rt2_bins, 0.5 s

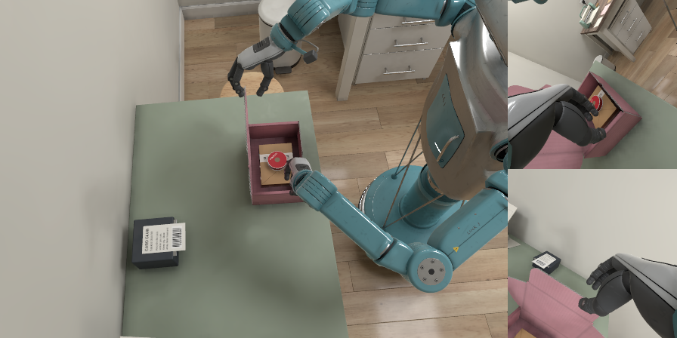R 671 8 336, 15 26 -95, 99 2 16, 29, tips 15 25 124, 21 69 125, 4 69 125. L 573 158 118, 26 0 -97, -2 100 -1, 27, tips 15 -26 125, 21 -67 125, 4 -68 125. Base. Camera 646 623 1143, 3 -45 -89, -100 2 -4

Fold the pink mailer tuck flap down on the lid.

0 134 136 99 128 128 128 179 128 128 128 128 128 128 128 128 128 129 128 111 128 128 128 184 128 128 128 128 128 128 128 128 128 128 128 128
